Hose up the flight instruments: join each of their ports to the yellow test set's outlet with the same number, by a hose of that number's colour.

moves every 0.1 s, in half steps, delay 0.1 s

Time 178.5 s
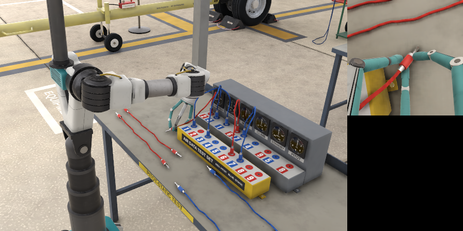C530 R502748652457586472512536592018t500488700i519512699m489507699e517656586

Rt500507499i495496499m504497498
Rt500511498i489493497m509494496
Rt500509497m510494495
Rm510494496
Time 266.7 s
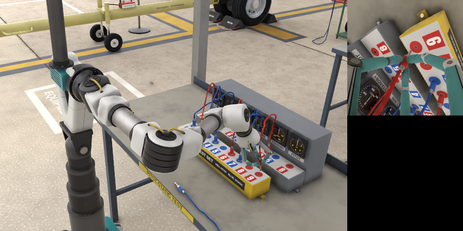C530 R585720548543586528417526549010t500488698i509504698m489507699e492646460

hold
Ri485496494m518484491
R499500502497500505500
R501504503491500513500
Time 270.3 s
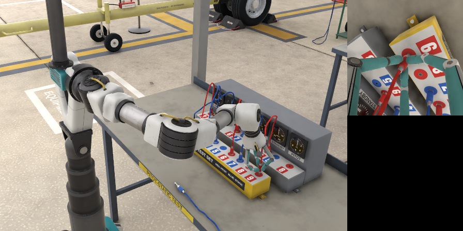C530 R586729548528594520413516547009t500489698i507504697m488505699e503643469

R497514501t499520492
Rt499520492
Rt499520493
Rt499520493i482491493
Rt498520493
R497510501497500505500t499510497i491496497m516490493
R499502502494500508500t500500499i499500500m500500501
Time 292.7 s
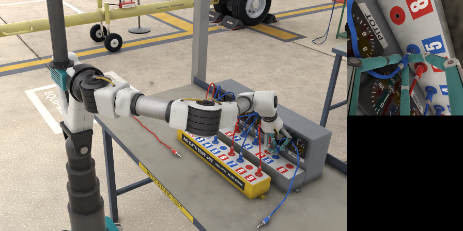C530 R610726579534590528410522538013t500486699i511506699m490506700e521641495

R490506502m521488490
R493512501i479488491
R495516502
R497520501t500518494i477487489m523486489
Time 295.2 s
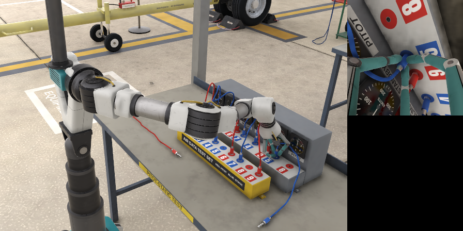C530 R609732579534590528410522538009t500487698i508505697m490506699e521644495

R498500504t500523491i472484487m530483485
R496494500t500512496i486492495m516491493
R491484496501498498500t500498500i503502501m499501499
R483474485501496498500t500494501i509505502m493504500
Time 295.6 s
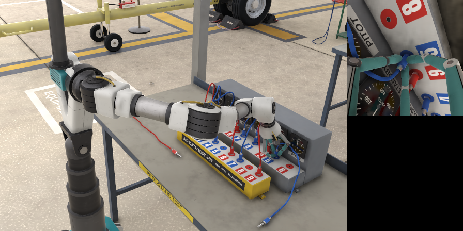C530 R609732579534590528410522538010t500486698i508505697m490506699e521644495

R470466465504494497500t500493501i511506502m492505500
R458462441504494497500t500494502i508505502m492504501e460490429
R451460420504494497500t500498501i502502501m497501501
R451456404501494498500m500499500
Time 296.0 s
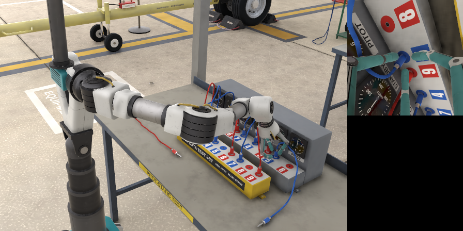C530 R605727572534589530409522536030t500478700i518510700m481511699e517643488

R455438393501494498500i499499500m502499500
R459420388t500501500
R462408383
R459408384499496502500
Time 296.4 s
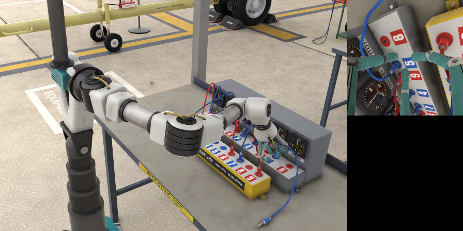C530 R598718555535588531409524534027t500480700i517510700m483510700e506642473

R448438389485496517500
R438478400469496531500
R429522422453496546500
R425556440444498555500
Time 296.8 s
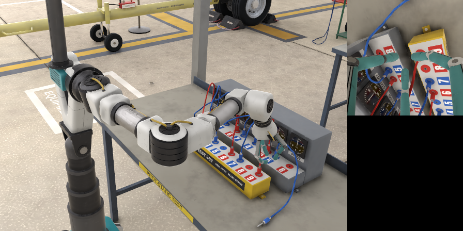C530 R589709537525594524406518530027t500480700i517510700m483510700e497643464

R420578454438496561500e576484576
R422588459438498563500e583486590
R427584464442498558500e579492593
R435574468449498548500e566500587
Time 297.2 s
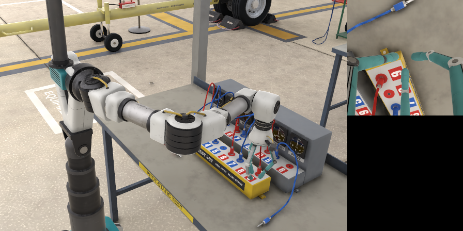C530 R572724525488599488404491527027t500480700i517510700m483510700e509640477

R455548478466498532500
R475522488480498517500
hold
hold
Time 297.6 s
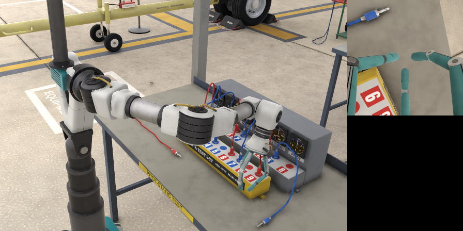C530 R566730522474593474406482528027t500480700i517510700m483510700e515640484

hold
hold
R488486488
R482474473
R475462461
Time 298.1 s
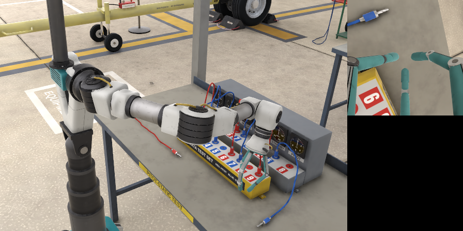C530 R566730521474593473406481528027t500480700i517510700m483510700e515640484

R473462460
R480470472
hold
hold
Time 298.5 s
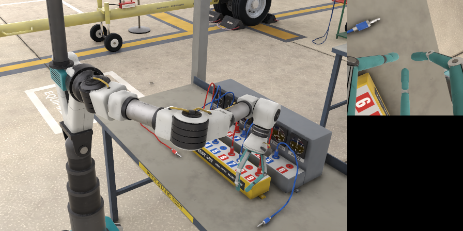C530 R562725515474593473406482528027t500480700i517510700m483510700e510640477

hold
hold
hold
R494498504 B500498500
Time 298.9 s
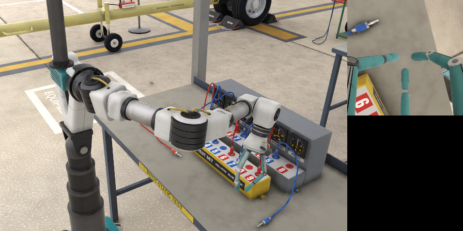C530 R562724514474593473406481528027t500480700i517510700m483510700e510640477

R490498511 B500495500
R486498515 B500492500
R484498519 B500489500
R482498522 B500487500
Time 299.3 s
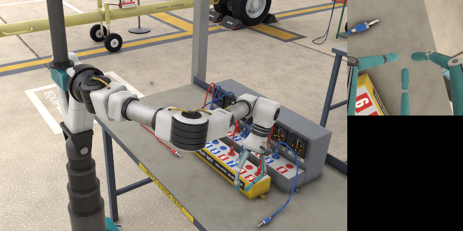C530 R562724514474593473406482528027t500480700i517510700m483510700e511640475

R480498526 B500486500
R477498529 B500486500
R475496532 B500485500
R474496534 B500485500
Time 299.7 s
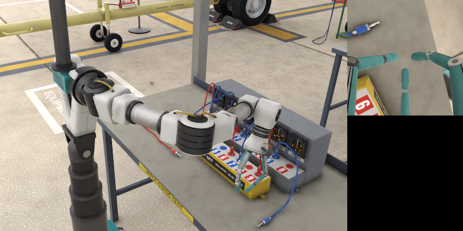C530 R563724513474593473406482528027t500480700i517510700m483510700e514640471

R474496534 B500485500
R476496530 B500486500
R479496530 B500488500
R481496524 B499490500
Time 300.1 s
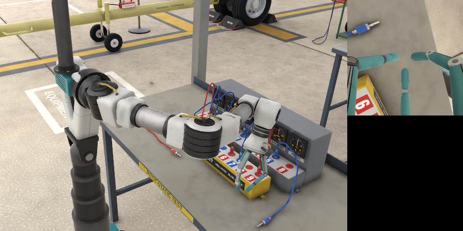C530 R563724514474593473406482528027t500480700i517510700m483510700e519640467

R483496521 B499492500
R486496515 B500495500
B500498500
hold
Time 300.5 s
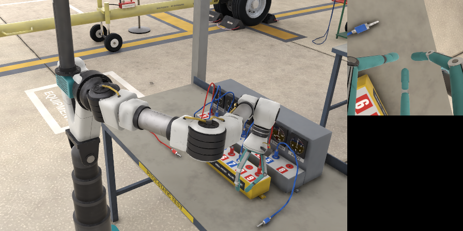C530 R562724514474593473406482528027t500480700i517510700m483510700e521640465

hold
hold
hold
R529518490492498507500
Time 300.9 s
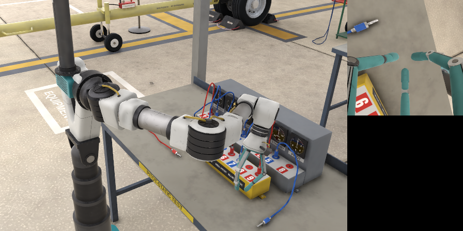C530 R562724515474593473406482528027t500480700i517510700m483510700e521640465

R561542481484494514500
R592564472474492521500
R607576468470490525500
R601574467471490523500
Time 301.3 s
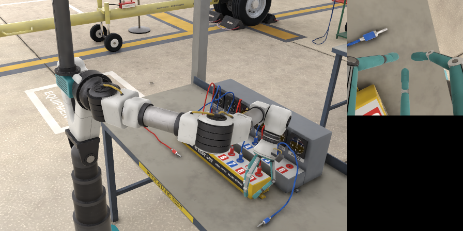C530 R572731511467587464407476527027t500480700i517510700m483510700e527641475

R591570469473490522500
R570566472478490518500
R540562473483492512500
R512560475488494505500
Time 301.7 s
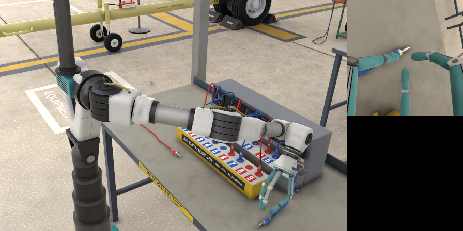C530 R586742504457576451410466527027t500480700i517510700m483510700e538651501

R496552480e500540540
R491540487
R492522494
R494508499
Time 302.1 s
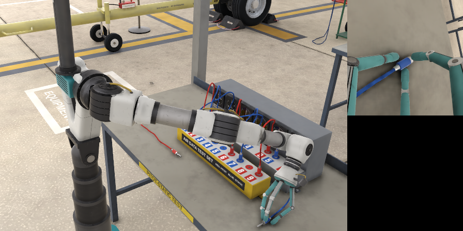C530 R587750501457573447410466526026t500482699i517510700m483510700e539658510

Rt500498500
hold
Rt500497501m498499500
hold
Rt500496502
Rt500501501i495498499m502497500
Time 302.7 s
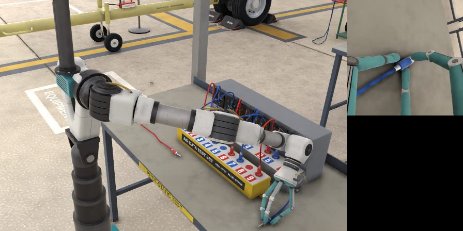C530 R587751501458573446409467526025t500482699i517510700m484510699e539658510

Rt500503501i495497500
Rt500503501m503497501
Rt500499501i496498500m499500501
Ri495497500
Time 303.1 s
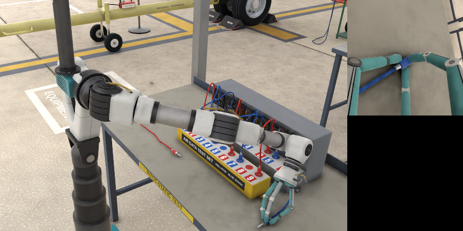C530 R587751501458573447409467526016t500486699i512507700m487509699e539658510

Rt500501500i498499499m502497499
Rt500505498i493496497m507494497
Rt500507498i491495496m509493497
Ri490494496m509493497
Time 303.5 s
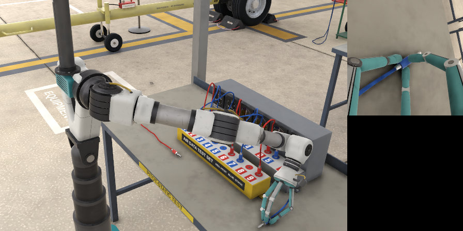C530 R587751501457573447410466526015t500487699i511506699m488509699e539658510

Rt500507498
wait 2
R494464499
R494424499504500497500
R495372497513500491500i492497498m510493496
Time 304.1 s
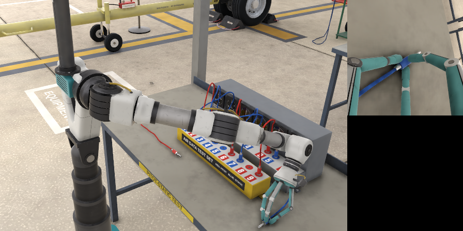C530 R587751501457573447410466526012t500487699i509505698m488509699e539658510

R491340496527498482500i498500500m509493496e473400366
R488322492541498471500t500507498i497500500m510492496e448398331
R485316490554496462500
R483316489562494455500m510491496
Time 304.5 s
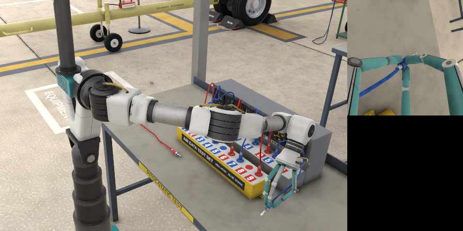C530 R587729501465582455407471521010t500488699i507504698m488509699e534642489

R479322498566490452500
R463348526559488458500
R445380562548486466500
R429436603530486479500m509490495
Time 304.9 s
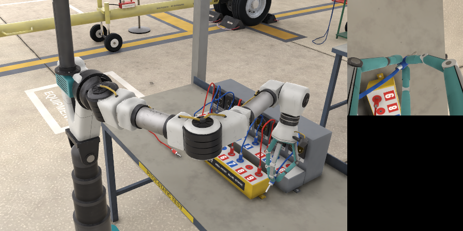C530 R586701503491599487401492510010t500488699i507504698m488509699e517637460

R420482630516486490500
R419518645508488497500t500505498i498501499m507490496
R424536650508488497500i500502500m506492497
R428546650517490493500
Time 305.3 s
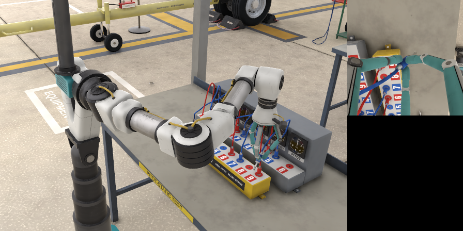C530 R575695522501600500400501501010t500488699i506504698m488508699e513638456

R432550647529490487500i501501501m508492497
R434552646539492484500i499499500m510491495
R437552645546494480500t500506498i498498499m511490495
R440552644547496477500t499507498i497498499
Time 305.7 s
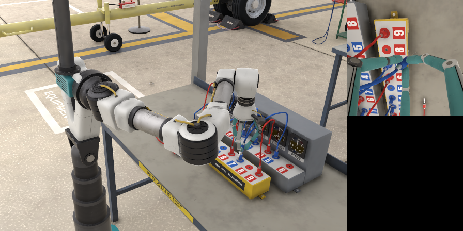C530 R565703548507599512400508496011t500488698i507505698m487508699e516639459

R440554644547498477500m510491496
R442554643544498479500i498499500e516512517
R451552639535498484500e532506538
R474552624525498490500
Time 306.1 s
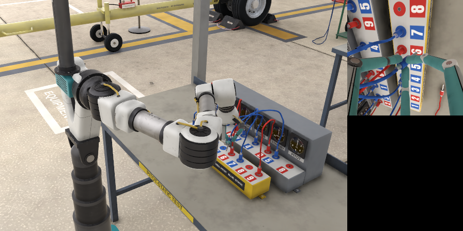C530 R557712573519591536402521499011t500488698i507504698m487508699e517642460

R496550598
R506536563
Rt499505498i500500499m508491496
Rt500504499i497498498m507495497
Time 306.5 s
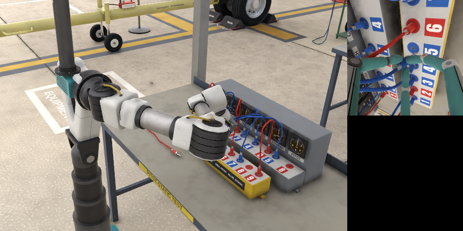C530 R555720592522586545403525500011t500488698i507504698m487508699e524643469

R497498501501500498500
Rm507495498
hold
hold
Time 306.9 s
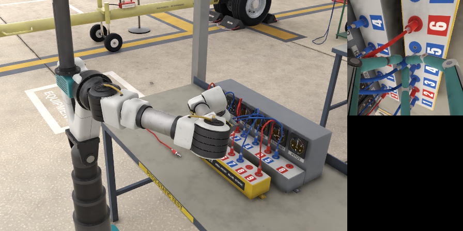C530 R555721593523586546403526500011t500487699i507504697m487508699e525643470

R497502501498500490500
R495508502495500479500
R492512503492498471500
R492512503493498470500
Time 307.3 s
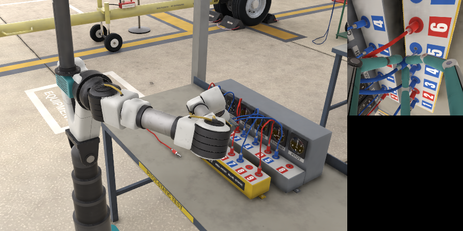C530 R555721593526585545404530500011t500487699i506504697m487508700e525644471

R494506504495498478500
hold
hold
hold
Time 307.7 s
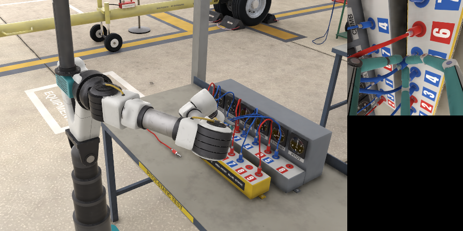C530 R556723593537582543409542498011t500487699i506504697m487508700e526646473

hold
R496504503
R496510504
R496516504
R496516503
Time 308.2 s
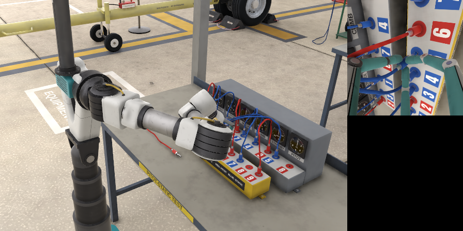C530 R555724593538582543409542498011t500487699i506504697m487508700e527647473

hold
hold
hold
hold
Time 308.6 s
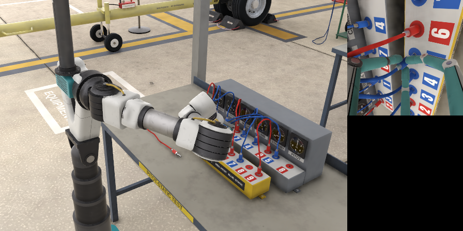C530 R555726593538582543410542498011t500487699i506504697m487508700e527648474

R497498501t500502500i499499500m504497499
R499498502498502504500t500501500i500500501m500500501
R503496504496502513500t500499500i501501500m499501500
R505494507492502525500t500498500i502501500
R509492509490502533500m500500499
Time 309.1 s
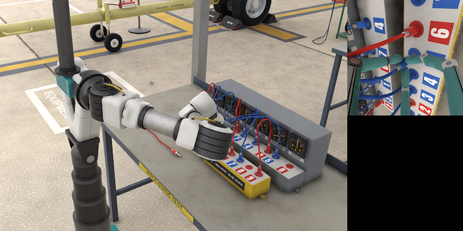C530 R555726593536583542409540498012t500487699i507504698m486509701e527647474

R508490511489502535500
R503490508493502528500
Rt500501500
R496496503
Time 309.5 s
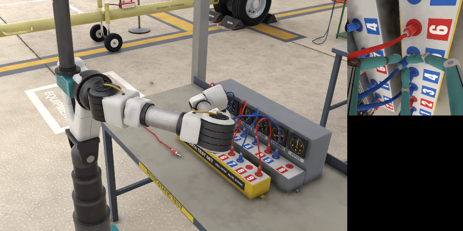C530 R556726594521591537403523498015t500485699i509505698m486509700e530643478

hold
hold
Rt500501499
Rt500502501i500500502m503498500
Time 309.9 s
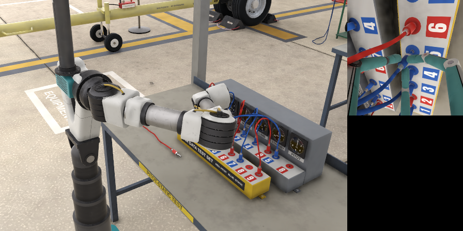C530 R556726595518591537402520498015t500486699i509505698m486509700e530642479

R499498506t500503501i499499502m504497500
R501498512t500498501i503502501m504497500
R501498512t500504498i496498498m505496498
Rt500509497i489494496m510493496
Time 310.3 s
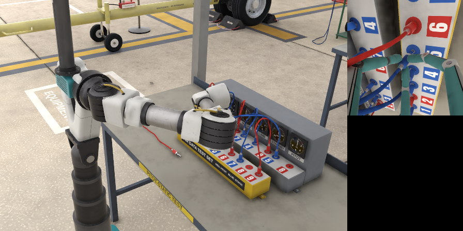C530 R556725595518591537402520498015t500486700i511506700m488508700e531642480

Rt500512497i484491495m513491495
Rt500511497
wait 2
R496498498
R496498496
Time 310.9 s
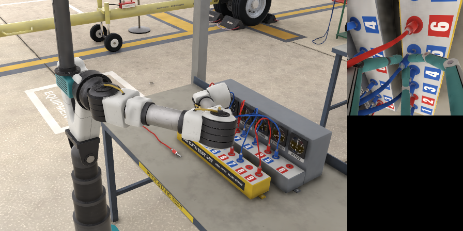C530 R556725595518592536402520498012t500488699i511506700m490508700e531642480

R496498496
hold
R496498498
Rt500507497i489494496m508494496
